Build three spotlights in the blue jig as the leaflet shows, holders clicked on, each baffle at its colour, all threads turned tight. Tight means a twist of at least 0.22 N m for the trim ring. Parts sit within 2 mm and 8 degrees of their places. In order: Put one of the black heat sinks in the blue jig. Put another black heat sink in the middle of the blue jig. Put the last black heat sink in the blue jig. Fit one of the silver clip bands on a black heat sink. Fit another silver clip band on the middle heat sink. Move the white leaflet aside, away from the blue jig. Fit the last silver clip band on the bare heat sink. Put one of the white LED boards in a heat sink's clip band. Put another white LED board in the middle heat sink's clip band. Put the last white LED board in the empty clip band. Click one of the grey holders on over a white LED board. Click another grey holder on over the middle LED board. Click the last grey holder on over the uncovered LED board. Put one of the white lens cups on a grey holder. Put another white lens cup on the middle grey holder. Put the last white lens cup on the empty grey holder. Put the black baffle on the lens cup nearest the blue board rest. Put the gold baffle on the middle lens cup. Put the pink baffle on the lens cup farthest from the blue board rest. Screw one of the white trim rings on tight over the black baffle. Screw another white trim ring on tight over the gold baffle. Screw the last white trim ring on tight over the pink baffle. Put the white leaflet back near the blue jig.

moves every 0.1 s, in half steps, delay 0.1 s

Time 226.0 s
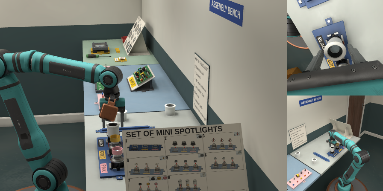C519 R459691701500600500596500527070

R498498499500364500500
R498498499499364497500
R498498499500364497500
R497498500500364497500
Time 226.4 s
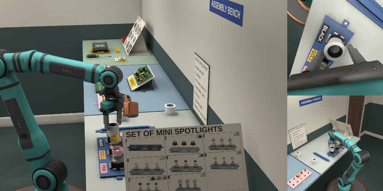C519 R459691701500600500554500584070

R497498499500364500500
R498498501500362500500
R500498500500362500500
R500498500500364500500
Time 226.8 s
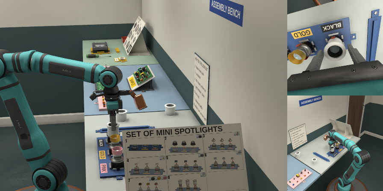C519 R459691701500600500475500597070

R498498499502364501500
R498498499502364501500
R499498499500362500500
R499498498500364500500
